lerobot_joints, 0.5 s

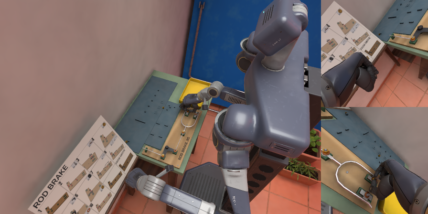R joints 23 -37 -17 126 1 -52 -18, 311 -162 22, 4 0 -100, 99 10 4, 3, tips 18 33 105, 18 59 107, 6 44 69, -10 42 62, -21 41 56. L joints -66 -50 76 111 66 -60 -29, 361 338 66, -1 0 -100, -90 43 1, 0, tips 21 -44 80, 18 -47 124, 6 -44 74, -10 -40 66, -22 -39 60. Torso joints 658. Base. Camera 138 635 1005, 26 -59 -76, -92 -39 0
{"right_j1.pos": 22.6, "right_j2.pos": -37.4, "right_j3.pos": -17.4, "right_j4.pos": 126.1, "right_j5.pos": 0.5, "right_j6.pos": -52.2, "right_j7.pos": -18.0, "right_grip.pos": 4, "right_thumb_x.pos": 18.2, "right_thumb_y.pos": 33.4, "right_thumb_z.pos": 105.5, "right_index_x.pos": 18.3, "right_index_y.pos": 59.1, "right_index_z.pos": 107.3, "right_middle_x.pos": 6.3, "right_middle_y.pos": 44.5, "right_middle_z.pos": 69.3, "right_ring_x.pos": -10.2, "right_ring_y.pos": 41.7, "right_ring_z.pos": 62.0, "right_little_x.pos": -21.3, "right_little_y.pos": 40.8, "right_little_z.pos": 56.3, "left_j1.pos": -66.0, "left_j2.pos": -50.3, "left_j3.pos": 76.4, "left_j4.pos": 110.6, "left_j5.pos": 65.6, "left_j6.pos": -60.3, "left_j7.pos": -29.4, "left_grip.pos": 0, "left_thumb_x.pos": 21.0, "left_thumb_y.pos": -44.3, "left_thumb_z.pos": 80.2, "left_index_x.pos": 17.7, "left_index_y.pos": -47.0, "left_index_z.pos": 124.3, "left_middle_x.pos": 5.8, "left_middle_y.pos": -43.6, "left_middle_z.pos": 74.3, "left_ring_x.pos": -9.9, "left_ring_y.pos": -40.2, "left_ring_z.pos": 66.2, "left_little_x.pos": -22.2, "left_little_y.pos": -38.5, "left_little_z.pos": 59.7, "t1.pos": 657.9, "forward.pos": 0.0, "left.pos": 0.0, "turn_left.pos": 0.0}

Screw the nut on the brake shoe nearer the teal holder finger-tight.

{"right_j1.pos": 22.6, "right_j2.pos": -37.4, "right_j3.pos": -17.4, "right_j4.pos": 126.1, "right_j5.pos": 0.4, "right_j6.pos": -52.2, "right_j7.pos": -18.0, "right_grip.pos": 0, "right_thumb_x.pos": 8.8, "right_thumb_y.pos": 36.5, "right_thumb_z.pos": 105.6, "right_index_x.pos": 26.9, "right_index_y.pos": 54.4, "right_index_z.pos": 107.6, "right_middle_x.pos": 6.3, "right_middle_y.pos": 44.5, "right_middle_z.pos": 68.6, "right_ring_x.pos": -10.2, "right_ring_y.pos": 41.7, "right_ring_z.pos": 62.1, "right_little_x.pos": -20.9, "right_little_y.pos": 40.9, "right_little_z.pos": 56.3, "left_j1.pos": -66.0, "left_j2.pos": -50.3, "left_j3.pos": 76.4, "left_j4.pos": 110.6, "left_j5.pos": 65.6, "left_j6.pos": -60.3, "left_j7.pos": -29.4, "left_grip.pos": 0, "left_thumb_x.pos": 20.9, "left_thumb_y.pos": -44.1, "left_thumb_z.pos": 80.4, "left_index_x.pos": 17.6, "left_index_y.pos": -47.6, "left_index_z.pos": 124.8, "left_middle_x.pos": 5.8, "left_middle_y.pos": -43.5, "left_middle_z.pos": 74.2, "left_ring_x.pos": -9.9, "left_ring_y.pos": -40.2, "left_ring_z.pos": 66.2, "left_little_x.pos": -21.9, "left_little_y.pos": -38.5, "left_little_z.pos": 59.9, "t1.pos": 657.9, "forward.pos": -0.2, "left.pos": -0.2, "turn_left.pos": 0.0}
